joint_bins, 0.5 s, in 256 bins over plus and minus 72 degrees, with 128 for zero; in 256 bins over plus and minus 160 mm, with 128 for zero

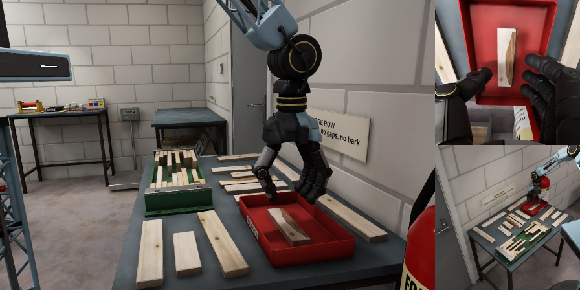R joints 10 67 25 78 -33 42 1, 840 82 95, 0 3 -100, 90 43 1, 52, tips 0 -39 176, 30 37 178, 0 37 178, -30 37 178. Torso joints 709. Camera 855 -524 336, -27 94 -22, 96 27 -3

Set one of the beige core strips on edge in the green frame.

117 123 122 135 133 122 151 87 128 129 128 128 127 128 128 128 128 128 127 128 128
